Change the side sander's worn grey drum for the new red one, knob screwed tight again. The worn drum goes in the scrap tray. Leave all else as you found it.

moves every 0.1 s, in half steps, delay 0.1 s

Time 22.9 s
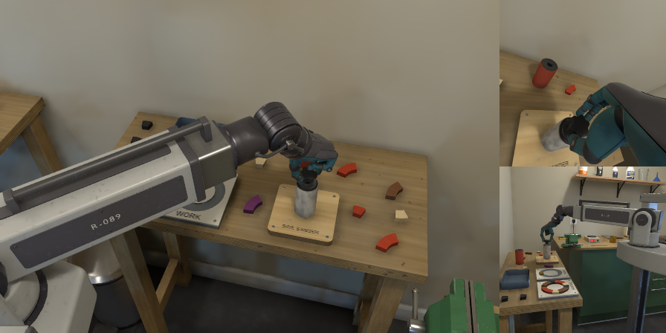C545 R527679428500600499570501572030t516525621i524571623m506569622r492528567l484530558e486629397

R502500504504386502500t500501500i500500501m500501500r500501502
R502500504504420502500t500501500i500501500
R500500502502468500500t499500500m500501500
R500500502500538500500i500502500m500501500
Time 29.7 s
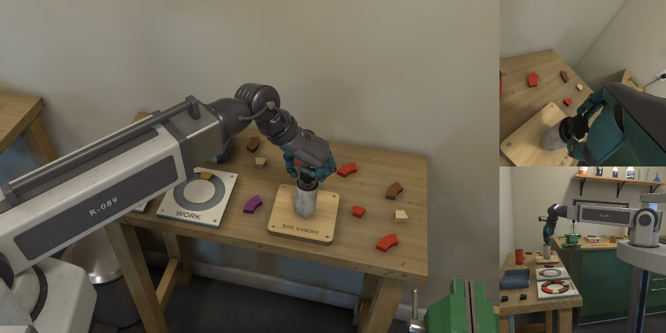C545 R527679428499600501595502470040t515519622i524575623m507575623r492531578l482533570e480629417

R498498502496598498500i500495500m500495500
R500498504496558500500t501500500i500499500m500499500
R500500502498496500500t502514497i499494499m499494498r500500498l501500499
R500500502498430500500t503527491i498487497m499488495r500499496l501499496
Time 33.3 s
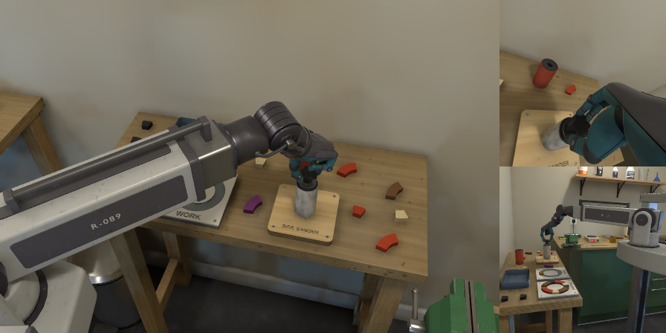C545 R527679428500600498570501572030t516525622i524569622m506569622r492529571l484530561e486629397

R502498504504388500500t501500500i499500500m499500500r500501502
R502498504504420500500t501500500i500501500m499500500l500500502
R500498504502466500500m499501500l500500502
R500500502500530502500t498501500i500501500m500502500l500500501
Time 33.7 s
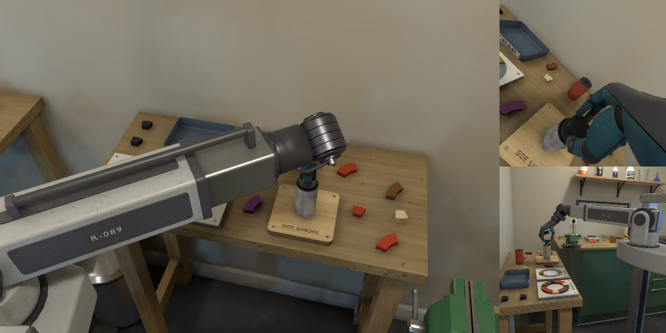C545 R527679428501600500510500599034t518521622i524571623m505570622r492530573l484530562e503629392

R500500502500580502500t498499499i500504500m500504500
R498500502500602500500t498497499
R498500502500606500500i500503500
R500500502500606498500m501502500r500500502l500500503
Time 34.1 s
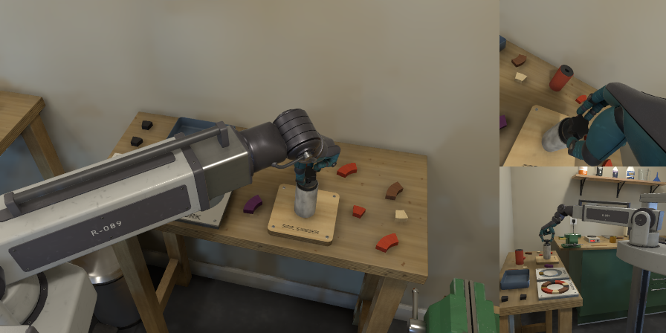C545 R527679428499600499561501579040t516519621i524574623m505574622r492530573l484530563e493629394

R500498502500606498500r500501503l500500504
R498498502498606498500m501502500r500501503l499500503
R498498502498606498500t499500501r500501502l499500503
R500498504498606498500r500500502
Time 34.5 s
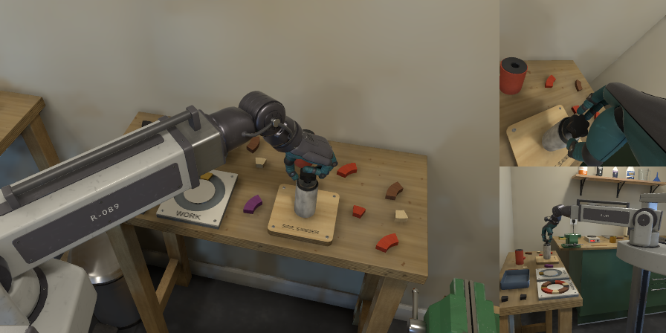C545 R527679428499600501600501504043t516518621i524575623m506576622r492531576l483530566e479629409

R500500504498606498500t499502500i500499500m500499500l499502504
R500500502496606500500t500505500i500496500m500496500
R498500502496596500500t500505500
R498498504496560500500t500504500i500496500m500496500
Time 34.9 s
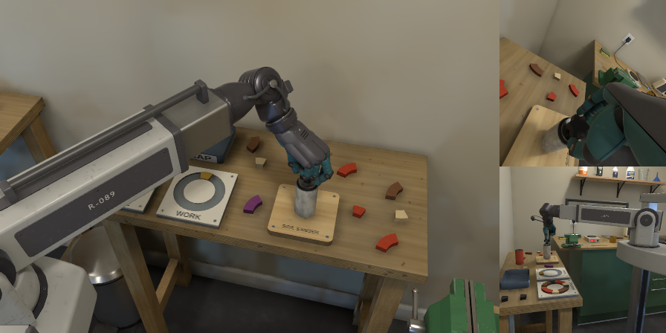C545 R527679428500600501581501442038t515521622i524573623m506574622r492531578l482532570e482629423

Rt501501500i500501500m500501500
Rt502515496i499494499m500495498r500500498l501500499
Rt504531488i498485497m500487495r500499496l501499497
R500500502500490500500t506543479i497478494m499480492r500499496l502499496
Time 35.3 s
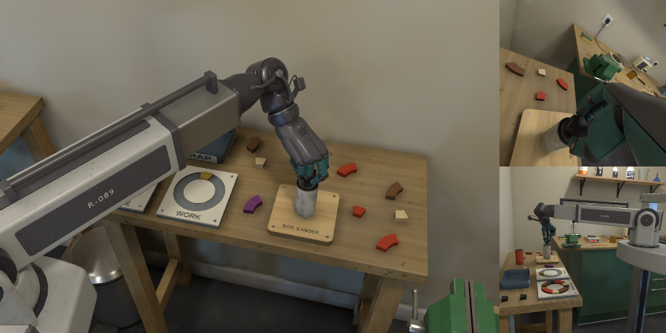C545 R527679428500600500570500428032t514524621i524571623m506569621r492531577l482532569e485629430

R502500500500446500500t506540480m499483493r500499496l502499496
R502500500500402500500t505539481i497478494m500482493r500499496l502500496
R502500500500380500500t504536484i498480495m501485495r500499496l501500496
R502500500502378500500t503532487i499483496m501487496r500499496l501499496
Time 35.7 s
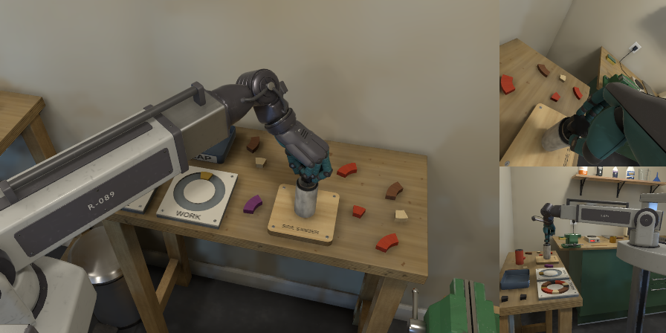C545 R527679428499600500595500468030t515525621i523571623m505569621r492530573l484531564e481629421

R502500502502380500500t502526490i499487497m500490497r500499496l500499496
R502500502502382498500t501519494i498491498m500493498r500499496l500500497
R502500504502382498500t500513496i498494499m500496499r500499496l500500498
R502500504502382498500t500509498i499495500m500497500
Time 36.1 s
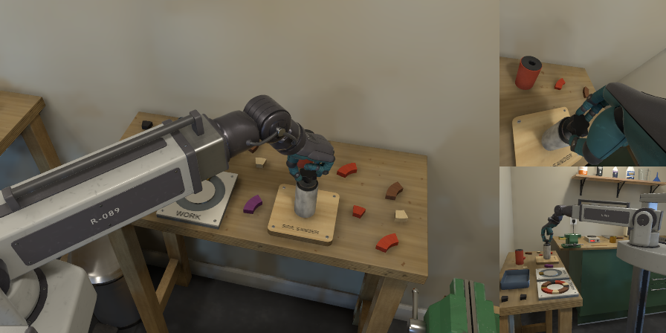C545 R527679428499600499585501552031t515524622i524571623m506569622r492528568l483530559e482629401

R502500504502380500500t500504499i500498500m500499500r500501500
R502500504504382502500t500501500i501500500m500500499r500501502l500500501
R502498504504412502500t500501500m500500499
R500498504502456500500t500501500i500501500m500501500r500500501l500500501
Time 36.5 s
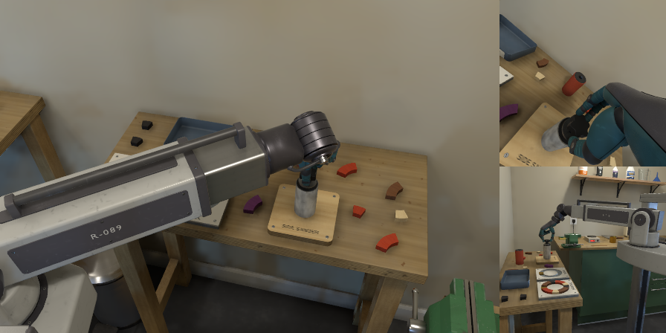C545 R527679428500600499519501598034t515522622i525571623m506570622r492529568l483530559e500629392

R498500502500524500500t500501499
R498500502500586502500t500499499i500503500m500503500
R498500502500616502500t500496499i500505500m500505500r500500502l500500503
R498500502500622500500t500496500i499506500m500505501r499501505l500501507
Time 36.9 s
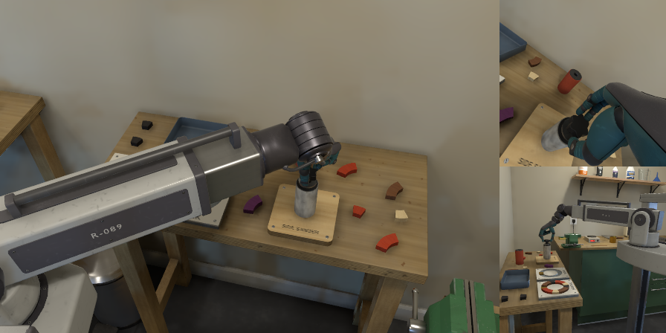C545 R527679428499600499556502583039t515520621i525575623m506573622r492529570l483530560e493629394

R498498502500620498500t500498501i499503500r499502506
R498498502500618496500r499502505
R498498504498620496500i500499500r500501503l500501503
R498498504496622498500t500501500r500501502l499502505
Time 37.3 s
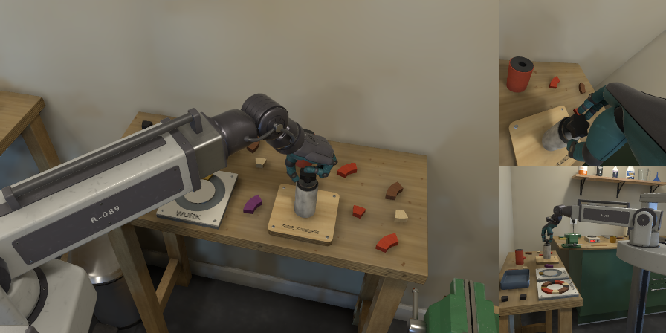C545 R527679428498600501599502510044t515518622i524578623m506576623r491531576l483531566e480629408

R498498504496622498500t500505500i500496500m500496500
R500498502498620498500t500505500i500495500r500500501
R500498504498592498500t500505500i500495500m500496500
R500498504496550500500t500501500i500496500m500497500
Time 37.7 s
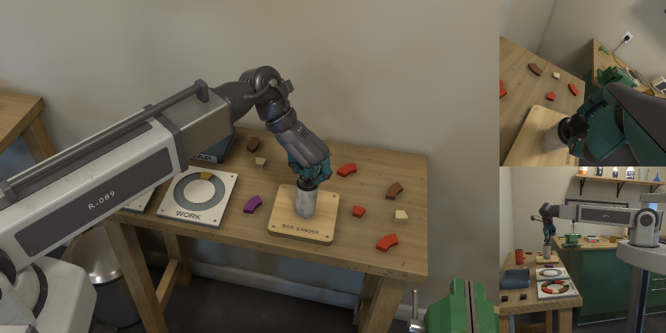C545 R527679428500600502580501440037t514521622i524573623m506573623r491532578l482533570e482629423

R500500504496482502500t502508498m500497499r500500498l501500500
R500502502498420502500t503523493i499491498m500491497r500499496l501499497
R500500500500386500500t504529489i498488497m500488495l501499496
R502498500502378498500t502529489i498487497m500488495r500499496l502499496
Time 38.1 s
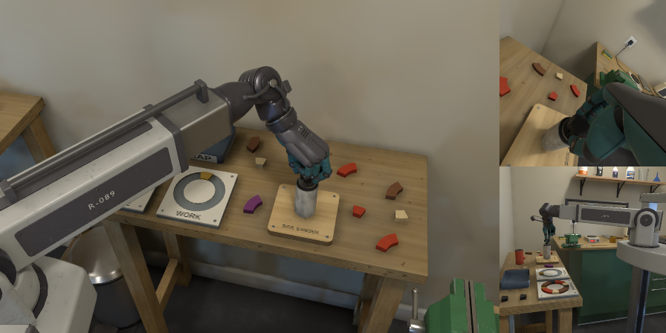C545 R527679428499600499596501472030t516525621i524570622m506569622r491531576l482532567e480629418

R502498502502378498500t502531488i498484497m500485495r500499496l502500496
R502498502502380498500r500499496l501500496
R502498504502382498500t501529489i498485497m500486496r500499496l501499496
R502498504502384498500t500524491i499488497m500489496l501500497
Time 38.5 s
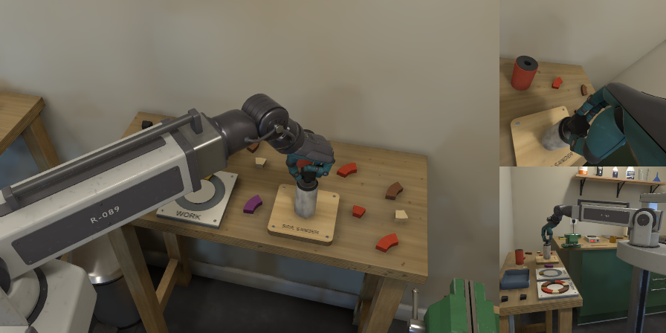C545 R527679428499600499589501546030t516525622i524570623m506569622r492530572l483531563e481629403

R502498504502382500500t500512497i499495499m500495498r500500499l500500499
R502498504502380500500t501500500i500501500m500500499r500501502l500500502
R502498504504402500500t501500500m500501500
R500498504504440502500t501500500i500501500l500500502
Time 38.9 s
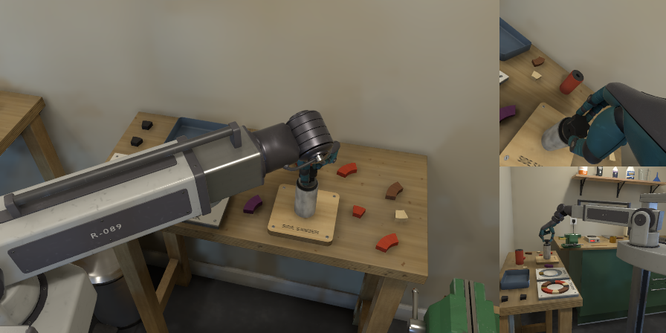C545 R527679428501600499524501597033t516523622i524571623m505570622r492530572l483531562e498629393

R498498504502502502500i500501500m500501500
R500500502500566502500t500500499i500502500m500502500
R498500500500606500500t499496499i500505500m500505500l500501501
R496500502500618500500i500504500r500500502l500500503
